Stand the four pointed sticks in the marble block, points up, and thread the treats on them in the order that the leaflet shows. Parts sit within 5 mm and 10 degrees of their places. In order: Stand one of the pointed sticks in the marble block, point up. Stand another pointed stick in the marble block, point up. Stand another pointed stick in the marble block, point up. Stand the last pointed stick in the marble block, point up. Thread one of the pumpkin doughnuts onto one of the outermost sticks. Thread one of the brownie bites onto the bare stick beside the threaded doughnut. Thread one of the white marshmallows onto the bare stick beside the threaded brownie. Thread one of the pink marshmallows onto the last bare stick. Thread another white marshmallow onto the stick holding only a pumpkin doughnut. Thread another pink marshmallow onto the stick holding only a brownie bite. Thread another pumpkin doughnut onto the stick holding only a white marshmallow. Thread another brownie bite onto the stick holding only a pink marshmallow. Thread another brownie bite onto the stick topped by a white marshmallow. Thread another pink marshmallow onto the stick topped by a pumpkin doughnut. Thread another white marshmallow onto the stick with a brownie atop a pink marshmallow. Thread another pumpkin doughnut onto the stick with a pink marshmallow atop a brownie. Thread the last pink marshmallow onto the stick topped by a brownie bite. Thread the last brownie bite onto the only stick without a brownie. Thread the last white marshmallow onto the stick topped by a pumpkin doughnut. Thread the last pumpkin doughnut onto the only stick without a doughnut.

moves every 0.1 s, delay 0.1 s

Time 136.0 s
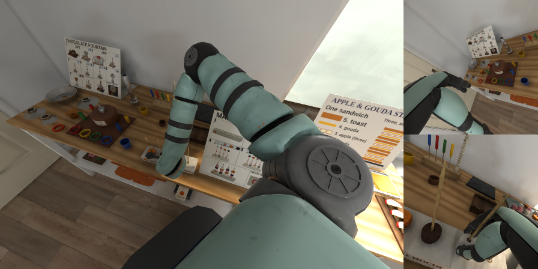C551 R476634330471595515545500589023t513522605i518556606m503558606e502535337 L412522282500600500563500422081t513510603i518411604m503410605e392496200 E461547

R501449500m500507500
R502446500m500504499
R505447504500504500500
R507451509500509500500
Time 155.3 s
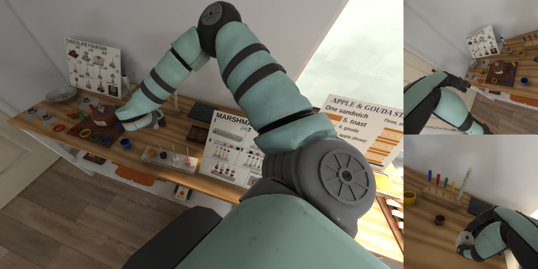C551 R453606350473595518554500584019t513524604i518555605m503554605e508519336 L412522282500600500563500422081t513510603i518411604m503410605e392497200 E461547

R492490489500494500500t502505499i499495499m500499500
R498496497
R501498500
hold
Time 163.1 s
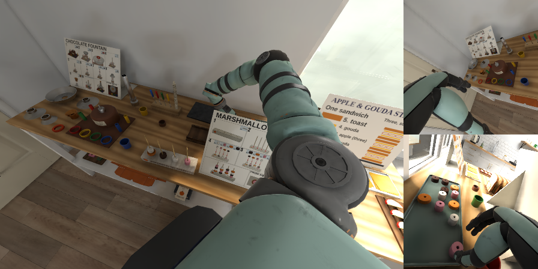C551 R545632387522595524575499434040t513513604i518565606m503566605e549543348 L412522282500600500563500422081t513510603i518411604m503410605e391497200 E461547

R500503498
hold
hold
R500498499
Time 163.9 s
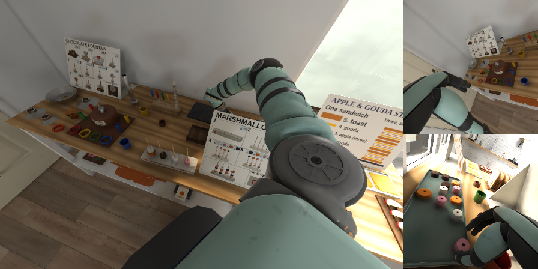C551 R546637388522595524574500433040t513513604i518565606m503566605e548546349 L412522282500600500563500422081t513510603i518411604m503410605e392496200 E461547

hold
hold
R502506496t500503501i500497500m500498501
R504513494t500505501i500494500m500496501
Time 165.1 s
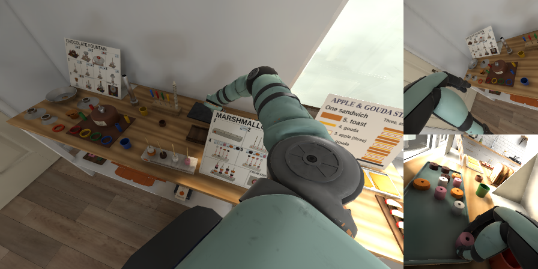C551 R547645386521595524574500433022t513521605i518555606m503554605e547552349 L411522282500600500563500422081t513510603i518411604m503410605e391497200 E461547

R500488499t500510498i500493498m500501499
R498476499500499500500t500509499i500494499m500501500
R486471503500495500500t501507499i500495499
R472472507500490500500t502505499m500499500
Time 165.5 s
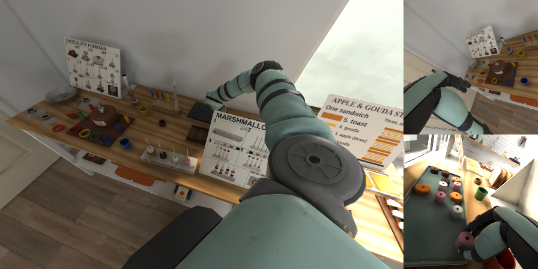C551 R546639386521595524575501434019t512523604i518554606m503555605e549548348 L412522282500600500563500422081t513510603i518411604m503410605e391496200 E461547

R461479510500486500500
R454487510500484499500
R454491506500482499500
R456492499500481500500
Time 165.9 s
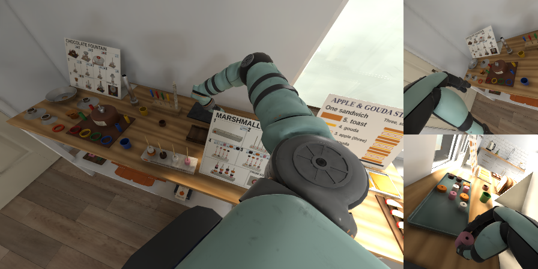C551 R528631391516595528588500452019t513523604i518554606m503554605e539543349 L411522282500600500563500422081t513510603i518411604m503410605e392496200 E461547

R460493490501482501500
R464495484501482501500
R465496480500482500500
R466496477500482500500
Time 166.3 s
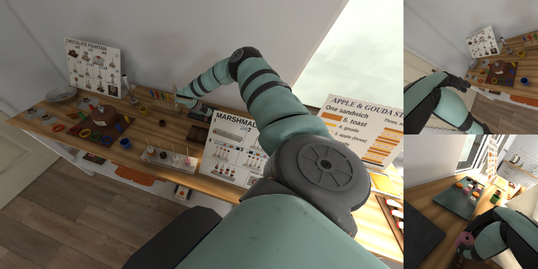C551 R510629386507595532598500478019t513523604i518554606m503554605e531540348 L412522282500600500563500422081t513510603i518411604m503410605e392496200 E461547

R466497476500482500500
R466497477500482500500t501505499i499495498
R468496477500482500500t501506499i499494498
R469494477500482500500
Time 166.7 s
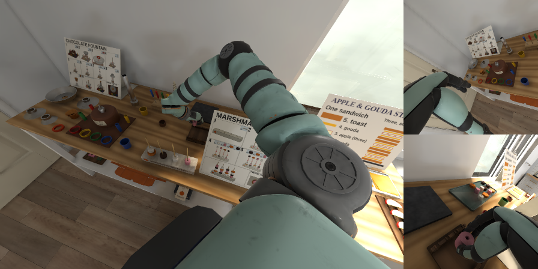C551 R495628377498594533600500506018t513523604i518554606m503554605e523537346 L412522282500600500563500422081t513510603i518411604m503410605e392496200 E461547

R471492477499482500500
R473491477499482500500
R476489478500482501500
R478487478500482501500
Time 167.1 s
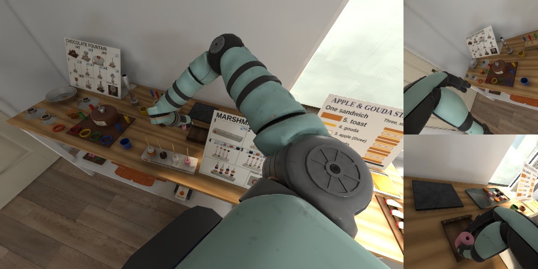C551 R482626367489595530594500534018t513523605i518554606m503554605e516533343 L412522282500600500563500422081t513510603i518411604m503410605e392496200 E461547

R480484478500482500500
R482482478500482500500
R485480478500482500500
R487478478500482500500
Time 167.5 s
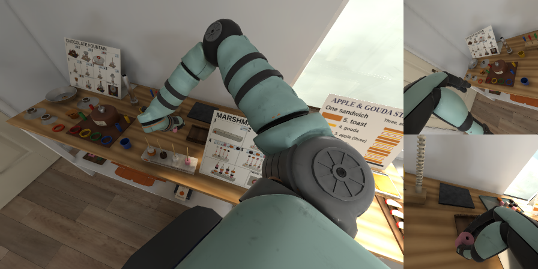C551 R473619357481594527581500559018t513523605i518554606m503554605e512526340 L412522282500600500563500422081t513510603i518411604m503410605e392496200 E461547

R488477479499482500500
R489476479499482500500
R490475479500482500500e506482495
R490476480500483500500
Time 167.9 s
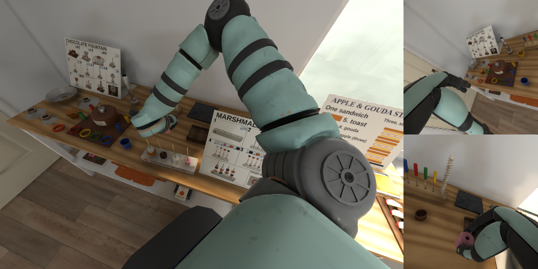C551 R467609347474595520562500579018t513523605i518554606m503554605e512517337 L412522282500600500563500422081t513510603i518411604m503410605e392496200 E461547

R492481483500486500500
R494485487500489500500
R497491493500494500500t501504499i500495499
hold
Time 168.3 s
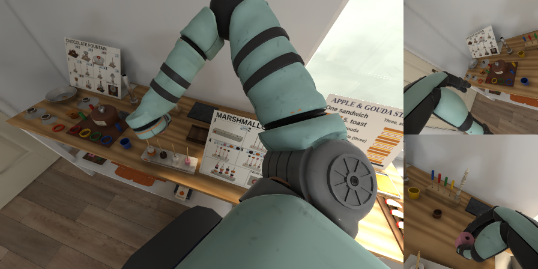C551 R463601341471594515545500589018t513523605i518554606m503554605e514511335 L412522282500600500563500422081t513510603i518411604m503410605e392496200 E461547

hold
Rt501505499
hold
R502499499
R503499499
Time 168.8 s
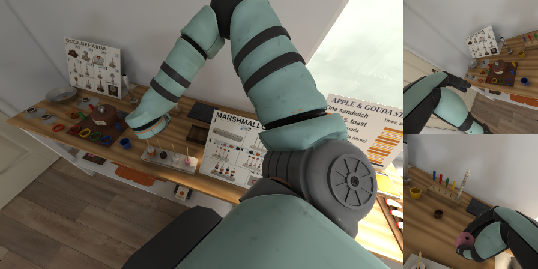C551 R463601341471595515545500589018t513523604i518554606m503554605e514510334 L412522282500600500563500422081t513510603i518411604m503410605e392496200 E461547

hold
hold
hold
R498499491
R495500482
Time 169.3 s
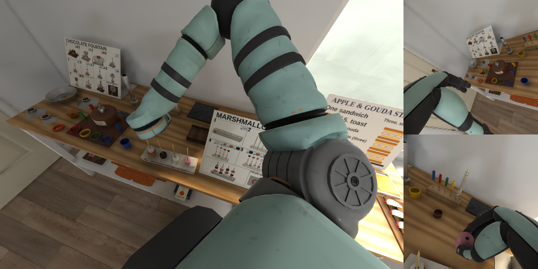C551 R464601341471595515545500589018t513523604i518554606m503554605e514510335 L412522282500600500563500422081t513510603i518411604m503410605e392496200 E461547

R495502482
R496503486
R498504492
R500505497
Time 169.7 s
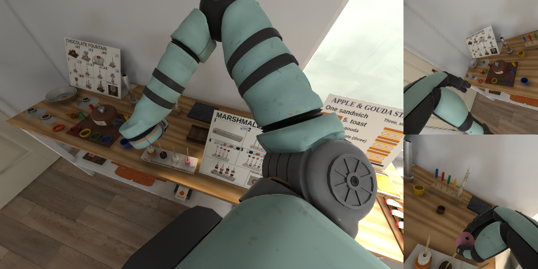C551 R462603334471595515545500589018t513523604i518554606m503554605e509511333 L412522282500600500563500422081t513510603i518411604m503410605e392496200 E461547

R501506500499499500500
R502508500
R502516500500500500500
R502524499
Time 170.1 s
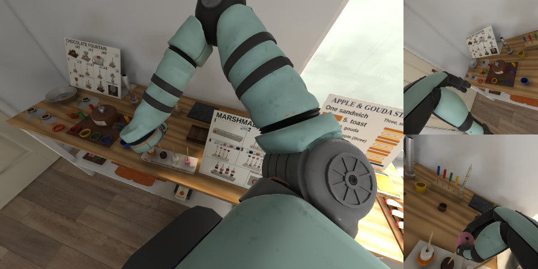C551 R461606333471595514544501590018t513523604i518554606m503554605e507513333 L412522282500600500563500422081t513510603i518411604m503410605e392496200 E461547

R502533499
R502538500
R503538500
R503534499
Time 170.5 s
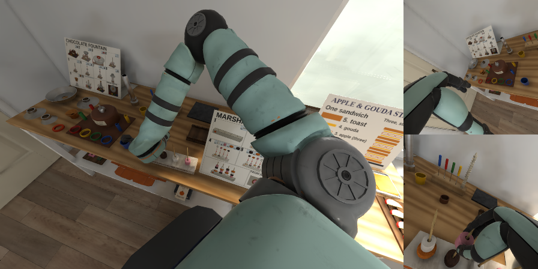C551 R462620333471595514544500590018t513523604i518554606m503554605e502524334 L412522282500600500563500422081t513510603i518411604m503410605e392496200 E461547

R503524499
R502515500
R502507500
hold
